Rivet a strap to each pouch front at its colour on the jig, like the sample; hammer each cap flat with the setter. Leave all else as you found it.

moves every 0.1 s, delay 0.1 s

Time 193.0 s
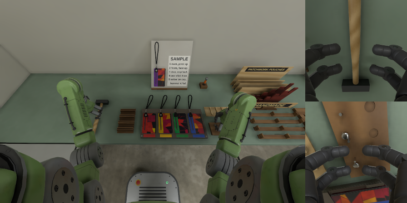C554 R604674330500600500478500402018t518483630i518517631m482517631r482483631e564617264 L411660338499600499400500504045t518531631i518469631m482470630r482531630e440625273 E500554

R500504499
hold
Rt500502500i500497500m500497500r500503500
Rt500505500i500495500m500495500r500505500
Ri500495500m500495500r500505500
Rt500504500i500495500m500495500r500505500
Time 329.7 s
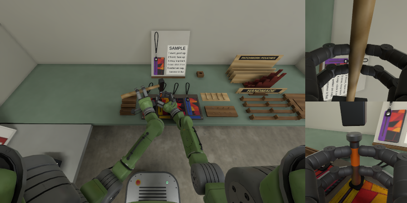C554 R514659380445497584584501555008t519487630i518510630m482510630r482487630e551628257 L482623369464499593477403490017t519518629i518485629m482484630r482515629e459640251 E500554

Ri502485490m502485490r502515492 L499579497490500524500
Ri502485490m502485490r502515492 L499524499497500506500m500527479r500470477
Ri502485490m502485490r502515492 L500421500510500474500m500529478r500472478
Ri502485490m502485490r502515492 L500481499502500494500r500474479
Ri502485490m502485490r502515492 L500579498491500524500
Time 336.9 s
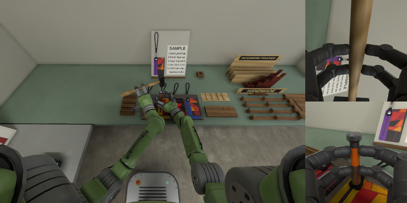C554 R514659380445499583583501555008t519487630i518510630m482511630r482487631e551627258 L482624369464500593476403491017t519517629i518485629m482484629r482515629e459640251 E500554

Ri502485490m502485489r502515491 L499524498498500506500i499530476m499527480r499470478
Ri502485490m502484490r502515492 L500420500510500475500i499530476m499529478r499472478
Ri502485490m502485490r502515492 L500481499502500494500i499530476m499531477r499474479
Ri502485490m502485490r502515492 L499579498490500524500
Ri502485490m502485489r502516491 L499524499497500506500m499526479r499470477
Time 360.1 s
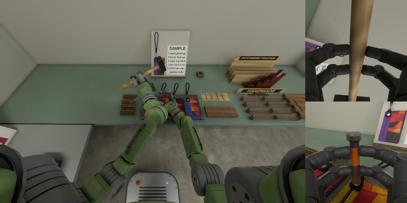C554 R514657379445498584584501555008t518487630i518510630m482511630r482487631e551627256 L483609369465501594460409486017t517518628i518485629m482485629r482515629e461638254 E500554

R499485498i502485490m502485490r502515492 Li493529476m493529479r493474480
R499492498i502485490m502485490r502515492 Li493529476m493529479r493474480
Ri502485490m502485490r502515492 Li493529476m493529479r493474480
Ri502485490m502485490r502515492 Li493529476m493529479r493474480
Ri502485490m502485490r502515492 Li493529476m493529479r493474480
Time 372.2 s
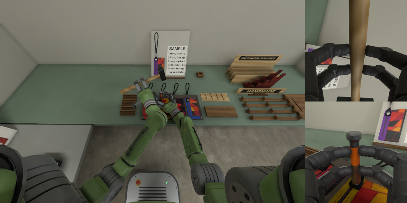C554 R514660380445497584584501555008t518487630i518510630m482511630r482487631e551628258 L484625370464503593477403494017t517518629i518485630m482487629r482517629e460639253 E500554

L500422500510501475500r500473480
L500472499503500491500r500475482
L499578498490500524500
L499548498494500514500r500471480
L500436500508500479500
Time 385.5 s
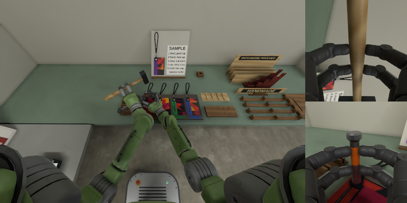C554 R489659380442498581581501558008t518487630i518510630m482511630r482488631e546629262 L461634366451502587487401496017t519518629i518485630m482485629r482515629e454640246 E500554

L500421499513501476500i502530478m502528476r502473481
L500482499502500494500i502529478m502530475r503475482
L500579498487500523500i503529479m502530475r503474482
L500523499497500506500t499481487i503529478m502527476r503471480
L500421500513500476500i503530478m502528476r503473481
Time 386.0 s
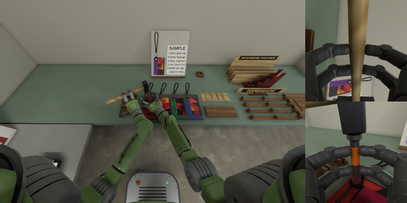C554 R489659380442498581581501558008t518487630i518511630m482511630r482488631e546629262 L461641366452501588495400499017t519517629i518484630m482487629r482517629e453641245 E500554

L500481499502500494500t499480485i503529478m502530475r503475482
L500579498487500522500i503530478m502530475r503474482
L499523499497500506500i503530478m503527476r503471480
L500421500513500476500i503530478m503529476r503473481
L500481499502500494500t499481486i503529478m503530475r503475482
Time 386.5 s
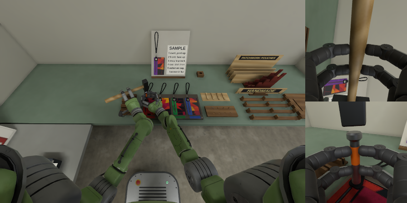C554 R490659380442498581581501558008t518487630i518510630m482511630r482488631e547629261 L461630366452501588484402492017t519518629i518485630m482485629r482514629e453641244 E500554

L501579498487500523500i503529479m503530475r503475482
L499524498497500506500t499481487i503529478m503527476r503471480
L500421499513501476500i503529479m503528476r503473481
L500481499503500495500i503529479m503530475r503475482
L500579498487500523500i503529479m503530475r503474482
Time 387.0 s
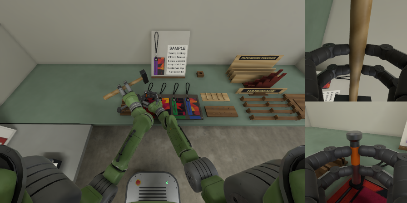C554 R490659379442498581581501558008t518487630i518511630m482511630r482488631e547629261 L462621366452500588476404488017t519517628i518485630m482486629r482516629e454640246 E500554

L500524499497500505500i503529478m503527476r503471480
L500421500513500476500i503529479m503528476r503473481
L500481499502500495500i503529479m503530475r503475483
L500579498487500523500i503529479m503530475r503474482
L499524499497500505500i503530478m503527476r503471480
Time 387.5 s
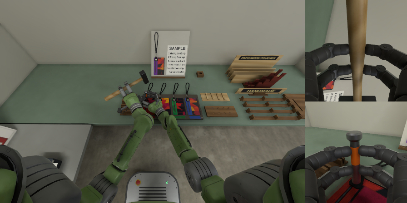C554 R489659380442498581581501558008t518487630i518511630m482511630r482488631e546629262 L461634366452502587488401496017t519518629i518485630m482485629r482515629e454640246 E500554

L500421500513500476500i503530478m503528475r503472480
L500481499502500495500i503529479m503530475r504475482
L500578497487500522500i504529479m503530475r504474482
L499524498497500505500i504530478m503527476r504471480
L500422500513501476500i504530478m503529475r504473481
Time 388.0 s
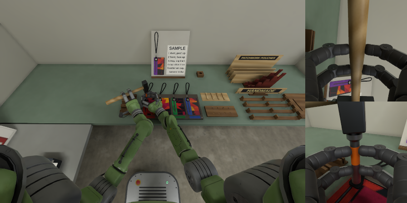C554 R489659380442498581581501558008t518487630i518511630m482511630r482488631e546629262 L461641366451502587494400499017t519517629i518484630m482487629r482517629e453641245 E500554

L500481499503500495500t498481486i504529479m503530475r504475482
L500582498487500524500i504529479m503530475r504474482
L500537499494500510500i504530478m503527476r504471480
L500430500511500479500t498481485i504530478m504528475r504472480
L500405498515500471500i504529478m504529475r504474481
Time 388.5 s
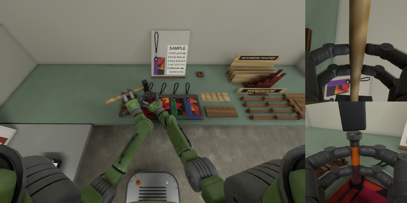C554 R490659380442498581581501558008t518487630i518511630m482511630r482488631e547629261 L461634366452502587488401495017t520518628i518485630m482485629r482515629e453641244 E500554

L500428497512500477500i504529478m504530474r504474481
L500464499506500488500t498481486i504529479m504529475r504474481
L500487500t498481487i504529479m504529475r504474481
L499499500501500499500i504529479m504529475r504474481
Lt498481486i504529479m504529474r504474481
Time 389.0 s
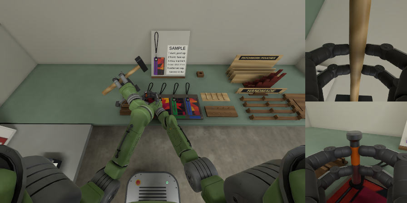C554 R489659380442498581581501558008t518487630i518511630m482511630r482488631e546629261 L461608366452502588462409482017t520518628i518485629m482486629r482515629e456638250 E500554

L500499499i504529479m504529474r504474481
L501500498501500500500i504529479m504529474r504474481
L501510499499500502500i504529480m504529475r505474482
L501530500496500508500i505529479m504529474r505474481
L501585501487500525500i505529479m504529474r505474481
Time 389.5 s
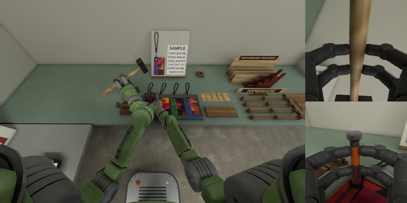C554 R489659380442498581581501558008t518487630i518511630m482511630r482488631e546629261 L462612366452501588465408483017t520518628i518485629m482486629r482515629e456639249 E500554

L501617500481500535500i505529479m504529474r505474481
L500523498496500506500i505529480m504529475r505473481
Ri499485490m499484490r499516491 L500419499513500475500t498481487i505529480m504528476r505472481
L500479499503500494500i505528479m504530475r505475482
L500578498487500522500i505529480m504530475r505474482
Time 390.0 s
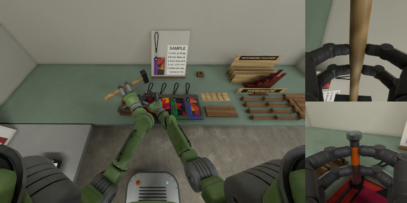C554 R490659380442498581581501558008t518487630i518511630m482511630r482488631e547629261 L462621366452500588477404487017t520518628i518485629m482487628r482516629e454640246 E500554

L499523499497500505500t498481486i505529479m505527476r505471480
L500420500513500476500i505529479m505528475r505472481
L500480499502500494500i505529479m505530474r505475482
L500578498487500522500i505529479m505530474r505474481
L499523499497500505500t498481487i505529479m505527475r505471480
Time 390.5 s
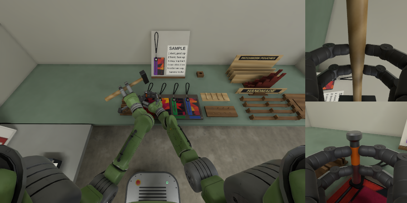C554 R489659380442498581581501558008t518487630i518511630m482511630r482488631e546629262 L462634366451502587487401496017t519518628i518485629m482486629r482515629e454640247 E500554

L500421500513501476500i505529479m505528475r505473481
L500481499503500495500i505529479m505530474r505475482
L500579497487500523500t498481486i505529480m505530475r506474482
L500523498497500506500i505529479m505527476r505471480
L500421500514500476500i506529479m505528475r506472481
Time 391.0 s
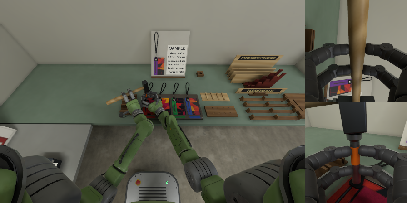C554 R489659380442498581581501558008t518487630i518511630m482511630r482488631e546629262 L462641366451502587495400499017t520517628i518484630m482487629r482517629e453641245 E500554

L500482499503500494500i506529479m505530474r506475482
L500579498487500523500i506529479m505530474r506474481
L499523499496500506500t498481487i506529479m505527475r506471480
L500421500513501476500i506529479m505528475r506473481
L500482499503500494500i506528480m505530475r506475483
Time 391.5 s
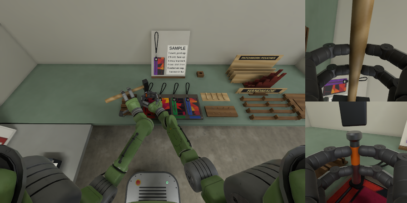C554 R490659379442498581581501558008t518487630i518510630m482511630r482488631e547629261 L462630366452501588484402492017t520518629i518485629m482485628r482515629e453641245 E500554

L500579498487500523500t498481486i506529480m505530475r506474482
L499523499496500505500t497481485i506529479m505527476r506471480
L500421500513500476500i506529479m505528475r506472481
L500481498503500495500t498480486i506529479m505530474r506475482
L500579497487500523500t498481486i506529480m505530474r506474481
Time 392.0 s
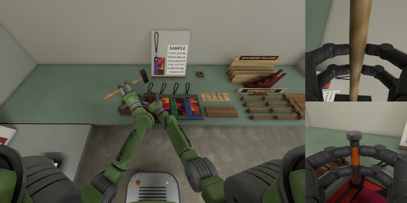C554 R490659379442498581581501558008t518487630i518510630m482511630r482488631e547629261 L462621366452500588477404487017t520517628i518485629m482486628r482516629e454640246 E500554

L499523499497500505500i506529479m505527475r506471480
L500421500513500476500i506529479m505528475r506472480
L500481499502500494500i506528480m505530475r506475483
L501580498487500523500t498481487i506529480m505530475r506474482
L499523499497500506500i506529479m505527475r506471480
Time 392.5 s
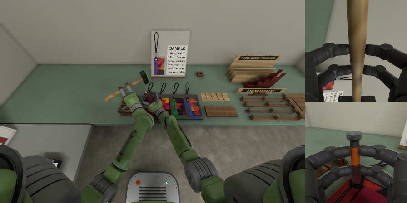C554 R489659380442498581581501558008t518487630i518511630m482511630r482488631e546629262 L462634366451502587487401495017t519518628i518485629m482485628r482515629e454640247 E500554

L500421500513501476500i506529479m505528475r506473480
L500482499503500494500t498480486i506528480m505530475r506475482
L500579497487500523500t498480485i506529480m505530474r506474481
L499523498496500506500t498481486i506529479m505527476r506471480
L500421500513500476500i506529480m505528476r506472481
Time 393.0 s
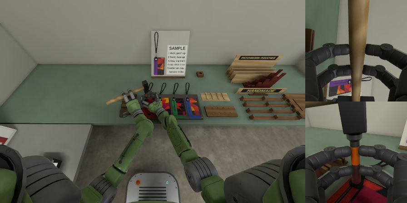C554 R489659380442498581581501558008t518487630i518510630m482511630r482488631e546629261 L462637366452501587490401496017t519518629i518485629m482484629r482514628e453641245 E500554

L500482499503500494500t499481487i506528480m505530475r506475483
L500579498487500523500i506529480m505530475r506474482
L499523499496500506500i506529479m505527475r506471480
L500421500513501476500i506529479m505528475r506472480
L501482499503500494500i506528479m505530474r506475482
